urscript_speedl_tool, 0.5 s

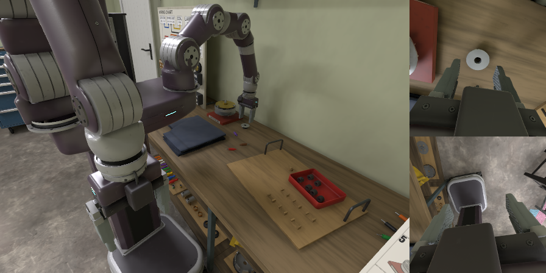R -117 319 237, 0 100 0, -72 0 -70, 94. L 230 493 1024, -1 100 0, 64 0 -76, 60. Base. Camera 555, 0 51 86, 100 -1 0

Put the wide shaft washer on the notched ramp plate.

speedl(in_tool([0.000, 0.000, 0.000, 0.00, 0.00, 0.00]), a=5) # right
rq_move(0) # right
speedl(in_tool([-0.001, -0.001, 0.014, 0.00, 0.00, 0.00]), a=5) # left
rq_move(93) # left
set_base([0.000, 0.000, 0.000])
